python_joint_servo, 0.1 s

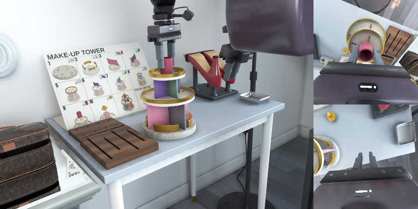R joints 107 41 -122 134 -68 -24 3, 388 -156 151, 34 -3 -94, -8 -100 0, 20. L joints 132 20 -132 115 -51 25 -162, 425 90 229, 0 0 -100, -31 95 0, 41. Torso joints 738. Base. Camera -330 567 389, 82 -47 -32, -51 -86 -6
right.servo_j([1.870, 0.719, -2.124, 2.339, -1.182, -0.426, 0.060])
right.gripper.move(0.020)
left.servo_j([2.303, 0.341, -2.306, 2.010, -0.887, 0.444, -2.832])
left.gripper.move(0.041)
torso.move(0.738)
base.move(0.000, 0.000, 0.000)

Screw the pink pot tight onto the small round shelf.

left.gripper.move(0.056)
